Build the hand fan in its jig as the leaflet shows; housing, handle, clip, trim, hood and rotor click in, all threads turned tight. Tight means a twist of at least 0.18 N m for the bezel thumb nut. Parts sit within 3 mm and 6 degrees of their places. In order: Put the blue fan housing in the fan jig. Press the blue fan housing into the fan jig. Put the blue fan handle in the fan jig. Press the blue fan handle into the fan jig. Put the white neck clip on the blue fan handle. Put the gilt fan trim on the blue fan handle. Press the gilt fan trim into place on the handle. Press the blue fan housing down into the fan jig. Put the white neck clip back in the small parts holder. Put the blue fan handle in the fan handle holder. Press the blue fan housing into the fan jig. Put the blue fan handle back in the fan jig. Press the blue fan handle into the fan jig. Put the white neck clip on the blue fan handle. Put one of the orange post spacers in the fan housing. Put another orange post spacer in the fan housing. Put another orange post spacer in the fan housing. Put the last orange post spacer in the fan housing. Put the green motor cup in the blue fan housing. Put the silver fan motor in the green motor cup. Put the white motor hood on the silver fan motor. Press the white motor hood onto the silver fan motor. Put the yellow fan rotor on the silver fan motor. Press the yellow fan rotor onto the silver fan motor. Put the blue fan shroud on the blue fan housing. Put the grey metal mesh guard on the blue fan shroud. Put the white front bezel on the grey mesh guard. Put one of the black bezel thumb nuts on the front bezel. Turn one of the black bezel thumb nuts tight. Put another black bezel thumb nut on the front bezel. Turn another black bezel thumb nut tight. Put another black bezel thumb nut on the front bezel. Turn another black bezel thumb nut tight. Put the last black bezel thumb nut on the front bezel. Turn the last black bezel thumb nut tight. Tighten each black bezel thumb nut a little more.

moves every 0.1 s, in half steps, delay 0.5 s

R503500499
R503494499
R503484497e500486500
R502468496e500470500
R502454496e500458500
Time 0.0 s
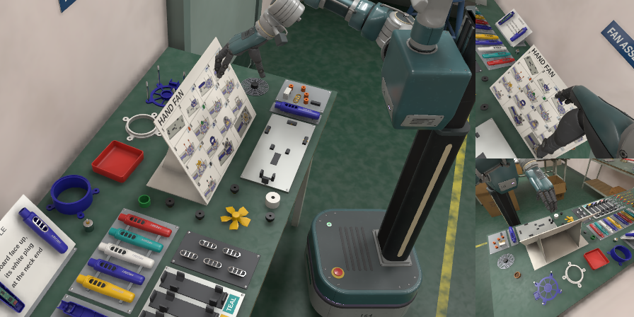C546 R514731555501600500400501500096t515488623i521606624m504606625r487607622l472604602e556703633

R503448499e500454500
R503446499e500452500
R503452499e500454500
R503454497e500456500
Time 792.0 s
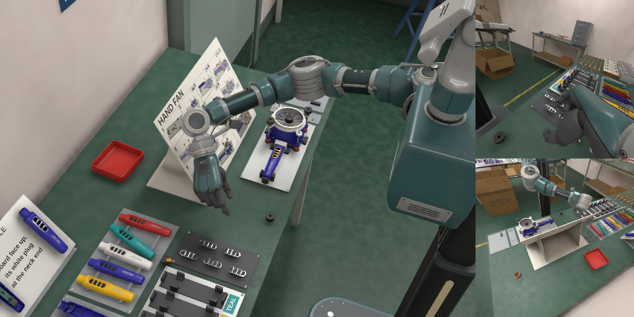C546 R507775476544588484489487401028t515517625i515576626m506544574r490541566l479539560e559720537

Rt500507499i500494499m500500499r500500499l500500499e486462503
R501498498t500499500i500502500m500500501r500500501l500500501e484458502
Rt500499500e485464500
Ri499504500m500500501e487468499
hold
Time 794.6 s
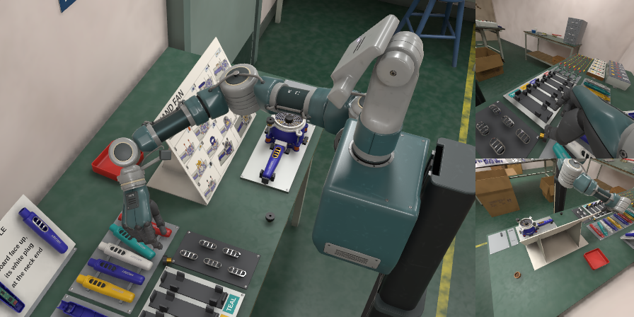C546 R466775448544588484489487401020t515523624i515571625m506543575r490540566l478539559e515710511

hold
hold
hold
R501524498
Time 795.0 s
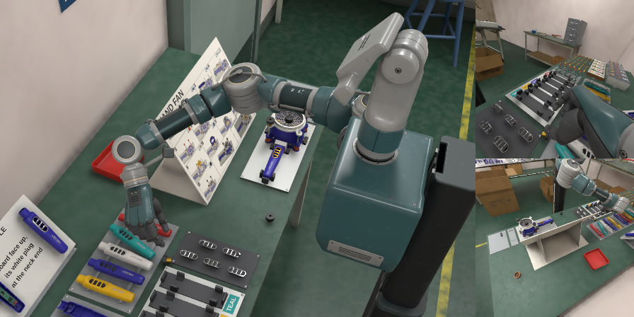C546 R467775450544588483489487401020t515523624i515571625m506543575r490540566l478539559e516710511

R500550500
R500560500
R499552502502500501500
R502538501
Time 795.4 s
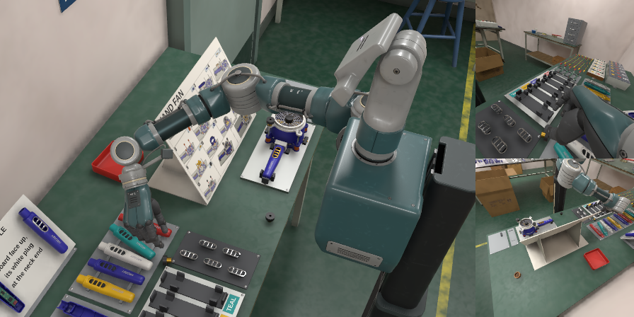C546 R467775449544588484489487401020t515523624i515571625m506543575r490540566l478539559e515710511

R503524499
R501510498
hold
hold
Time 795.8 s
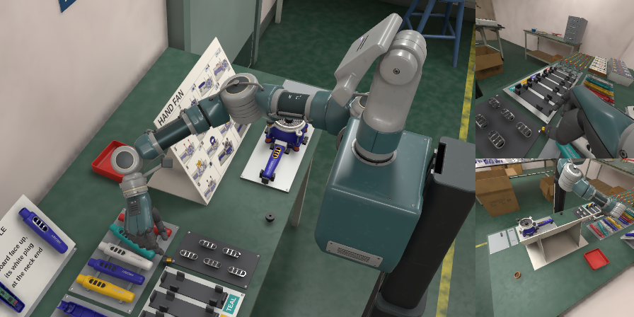C546 R466785450544588483489487401020t515523624i515571625m506543575r490540566l478539559e515715508

hold
hold
R502512501496502500500e499508493
R502526501489504500500e501520487
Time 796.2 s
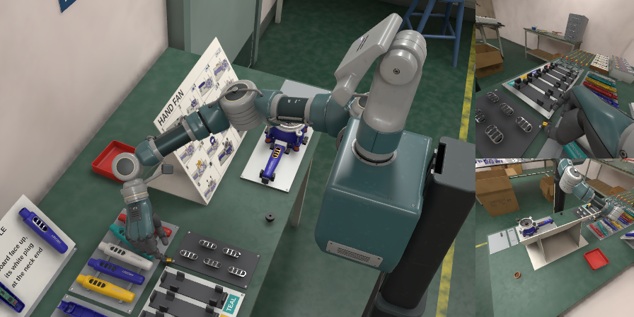C546 R466789450544589484489488401020t515523624i515571625m506543575r490540566l478539559e515718506

R503534499487504499500
R502530496487502499500
R502526496
R503522497496500500500
R503516499
R503512499
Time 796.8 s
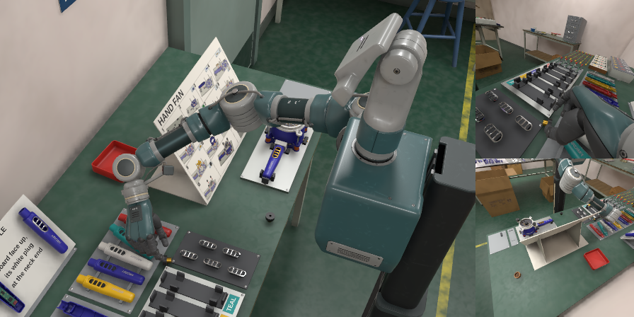C546 R466792450543588480487484402020t515523624i515571625m506543575r490540566l478539559e515720505

R501506498
hold
hold
hold
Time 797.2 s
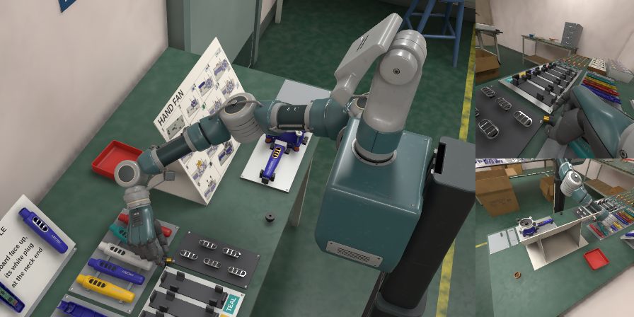C546 R466797450544586475487478403020t515523624i515571625m506543575r490540566l478539559e515725501

Rt499500500
hold
hold
Rt500504500i500496500
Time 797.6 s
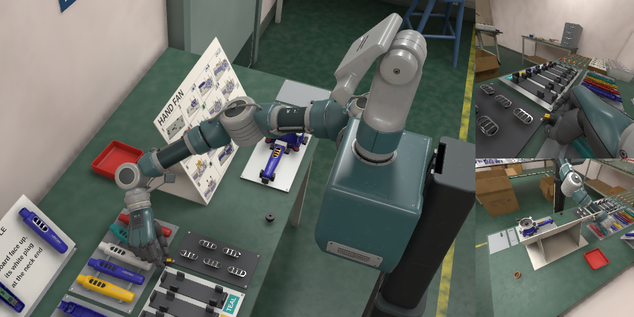C546 R467799450543586474487478403020t515523624i515571625m506543575r490540566l478539559e515726500

hold
Rt500504500
Rt500504500i500496500
hold
Rt500504500i500496500
Rt500501500i500499500
Rt500505499i501495499m500500499r500500498
Rt500509497i501491497m500500497r500500497l501500497
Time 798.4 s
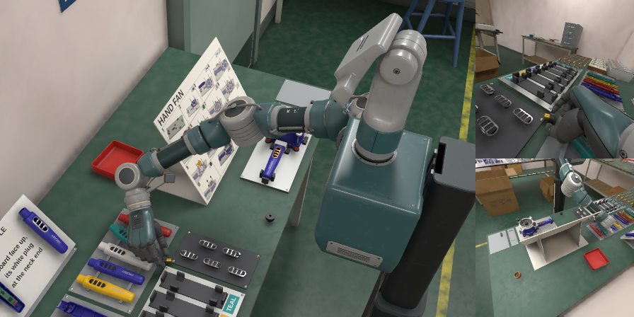C546 R467799450543586474487478403014t515527624i515568625m506543574r490540566l478539559e515726500

Rt500510497i501489497
R501494498t500511497i501489497m500500497r500500497
R501486498t501511497m500500497r499500497l501501498
R501470498m500500497l501501498
R503456499m500500497r500500497l500500498
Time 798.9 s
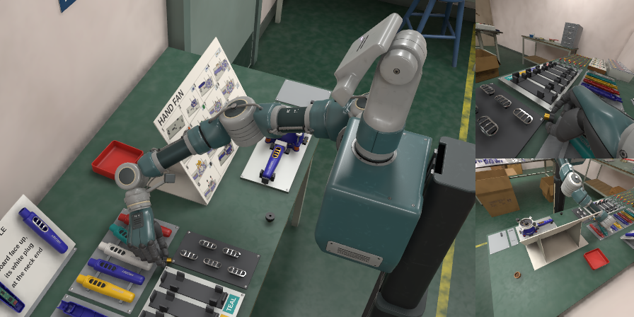C546 R467799450543586474487478403011t515529624i515566625m506543574r490540566l478539559e515726500

R503444497m500500497l500500498
R502438496m500500497r500501497l500500498e501464529
R502436496e500462526
R501440498m500500497r500501498l500501498e500466522
